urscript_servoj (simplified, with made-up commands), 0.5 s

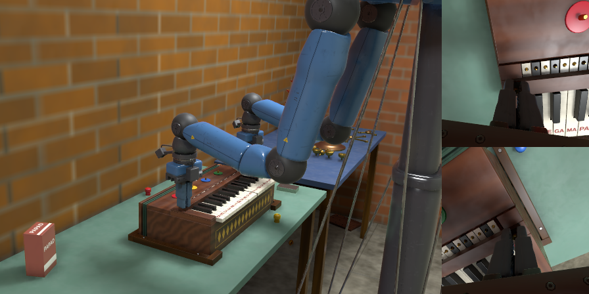R joints 8 8 95 0 -103 -171, 480 -273 148, 0 0 -100, -30 -95 0, 8. L joints -7 7 97 0 -104 171, 473 164 147, 0 0 -100, -29 -96 0, 8. Torso joints 785. Base. Camera -230 1257 677, 46 -85 -27, -87 -48 4
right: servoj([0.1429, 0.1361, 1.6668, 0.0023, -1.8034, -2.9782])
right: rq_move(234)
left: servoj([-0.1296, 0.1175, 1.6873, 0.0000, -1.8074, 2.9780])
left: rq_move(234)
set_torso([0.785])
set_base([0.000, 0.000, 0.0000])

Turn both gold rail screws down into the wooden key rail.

right: servoj([0.1415, 0.1299, 1.6730, -0.0006, -1.7971, -2.3698])
right: rq_move(255)
left: servoj([-0.1311, 0.1186, 1.6874, -0.0014, -1.8089, 2.3706])
left: rq_move(255)
set_base([0.000, 0.000, 0.0002])
